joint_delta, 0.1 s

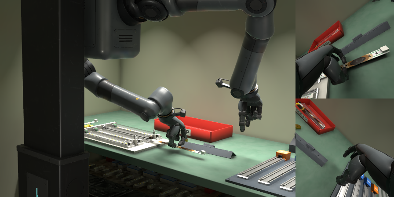R joints 50 92 -100 116 3 -22 93, 481 -324 993, -1 0 -100, 99 16 -1, 46, tips 17 4 122, 27 89 124, 6 44 75, -13 40 66. L joints 28 14 -85 88 -7 -83 104, 401 -78 880, -2 -1 -100, -98 -19 2, 4, tips 17 -32 107, 25 -60 109, 6 -45 65, -13 -42 58. Torso joints 856. Base. Camera -889 -1035 1331, 75 64 -16, 65 -76 2

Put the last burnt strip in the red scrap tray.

R501500500500501499499501t500500501i500499500m500500500r500500499 L502483500485500499501496t501497499i500503499m500500500r500501501 B500500500
